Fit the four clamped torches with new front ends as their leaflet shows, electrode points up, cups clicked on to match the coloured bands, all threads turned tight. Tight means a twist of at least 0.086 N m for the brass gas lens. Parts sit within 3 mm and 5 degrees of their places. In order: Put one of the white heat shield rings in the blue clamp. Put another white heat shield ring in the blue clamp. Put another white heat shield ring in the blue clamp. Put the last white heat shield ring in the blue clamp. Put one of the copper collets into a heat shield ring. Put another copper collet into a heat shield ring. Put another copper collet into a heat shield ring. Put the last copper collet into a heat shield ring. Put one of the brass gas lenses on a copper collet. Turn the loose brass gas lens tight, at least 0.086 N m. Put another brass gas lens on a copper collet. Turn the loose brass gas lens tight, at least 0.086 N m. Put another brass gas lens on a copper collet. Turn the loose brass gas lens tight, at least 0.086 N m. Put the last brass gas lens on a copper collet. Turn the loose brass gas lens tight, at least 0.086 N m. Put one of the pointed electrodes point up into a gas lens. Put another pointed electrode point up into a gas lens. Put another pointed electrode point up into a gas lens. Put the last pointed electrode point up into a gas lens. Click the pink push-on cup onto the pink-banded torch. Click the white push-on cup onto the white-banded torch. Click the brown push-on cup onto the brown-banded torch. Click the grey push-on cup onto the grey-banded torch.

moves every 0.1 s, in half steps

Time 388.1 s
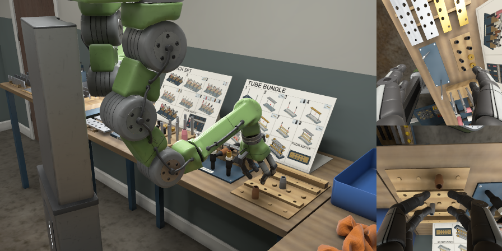C521 R561653528524594524429500570033t519475647i518524647m482524646r482476647e487613468 L439619666500600500592500540126t518574647i518426647m482426647r482574647e438584593

hold
hold
R499500497
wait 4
R499514497e500518500
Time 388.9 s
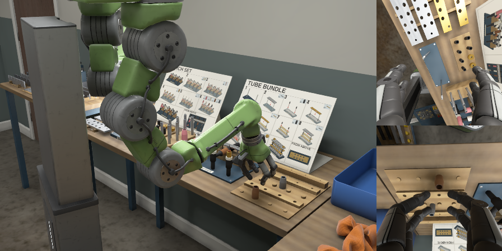C521 R561653528524594524429500570033t519475647i518524647m482524646r482476647e486613468 L439619666500600500592500540126t518574647i518426647m482426647r482574647e438584593

R499530497e498518499
R499538497
R501532498
R498530499
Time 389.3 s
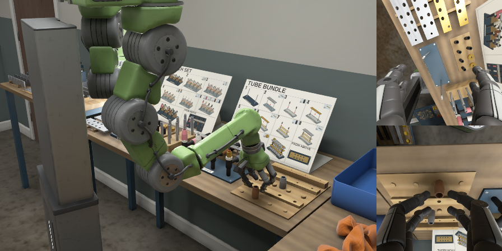C521 R562661528524594524429500570033t519475647i518524647m482524646r482476647e486616467 L439619666500600500592500540126t518574647i518426647m482426647r482574647e438584593

R499522497
R498512496
R499504497
hold
Rt500503500i500497500m500498500r500503500
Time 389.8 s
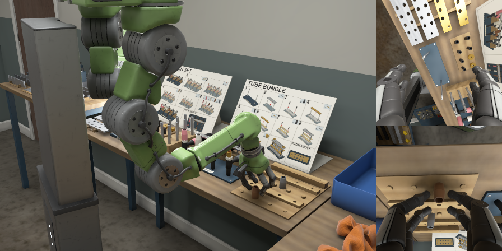C521 R562663528524594524429500570033t519475647i518524647m482524646r482476647e485617467 L439619666500600500592500540126t518574647i518426647m482426647r482574647e438584593

Rt500508500i500491500m500492500r500508500
Rt500512500i500488500m500489500r500512500
Rt500508500i500496500m500492500r500508500
Rt500503498i500495497m500497498r500504498
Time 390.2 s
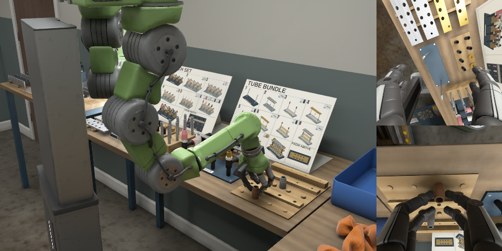C521 R562663528524594524429500570020t519483648i518519648m482515646r482485647e485617467 L439619666500600500592500540126t518574647i518426647m482426647r482574647e438584593

Rt500505497i500488495m500495497r500506497
Rt500507496i500484494m500492496r500509495
R499500497i500487496r500507497
Rt500510496i500486495m500494498r500506498
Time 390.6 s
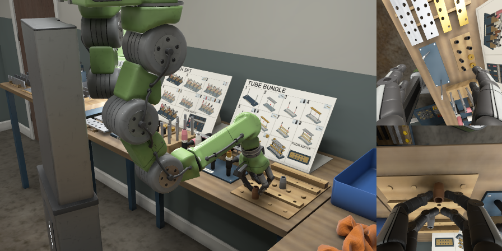C521 R562663528524594524429500570019t519482646i518517646m482508643r482493642e485617467 L439619666500600500592500540126t518574647i518426647m482426647r482574647e438584593

hold
Rt500510497
R499496497
R499480497
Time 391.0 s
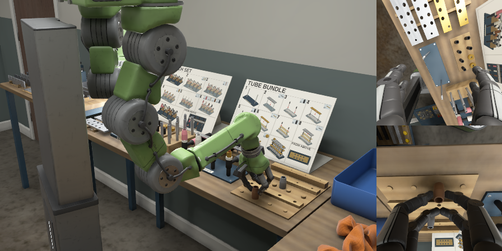C521 R561663528524594524429500570018t519483646i518517646m482508643r482494643e485617467 L439619666500600500592500540126t518574647i518426647m482426647r482574647e438584593

R499460497
R499448497
R499444497
R498444499
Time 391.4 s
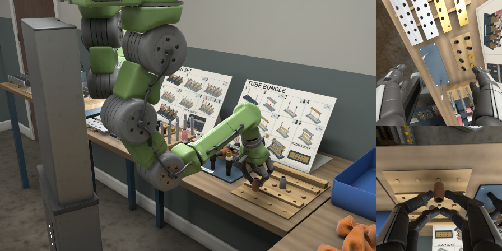C521 R561655528524594524429500570018t519483646i518517646m482508643r482494643e486615468 L439619666500600500592500540126t518574647i518426647m482426647r482574647e438584593

R499442502
R497438505
R491434511
R482432522
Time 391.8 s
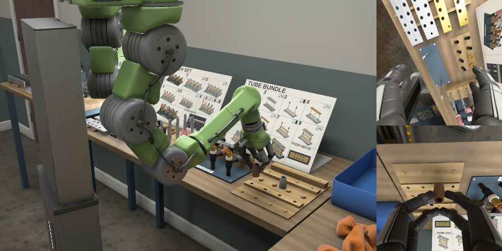C521 R561641529524594524429500570018t519483646i518517646m482508643r482494643e489612470 L439619666500600500592500540126t518574647i518426647m482426647r482574647e438584593

R474432536
R464440553
R452452569
R442468586
